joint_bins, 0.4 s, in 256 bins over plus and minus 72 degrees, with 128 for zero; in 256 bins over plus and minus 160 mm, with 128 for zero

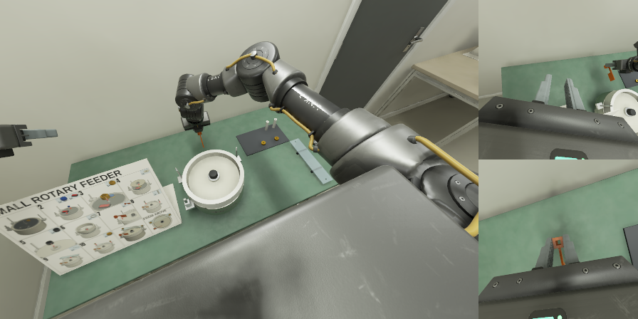R joints 91 0 -119 62 -55 -11 -21, 700 -67 924, 44 -3 -90, -6 -100 0, 19. L joints 118 64 -108 119 -50 -12 -59, 590 329 1169, 67 -28 -68, -39 -92 0, 27. Torso joints 797. Base. Camera 116 -28 1481, 51 -22 -83, -40 -92 0

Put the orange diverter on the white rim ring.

144 137 135 158 123 129 127 0 129 128 128 128 127 128 129 62 126 128 128 128
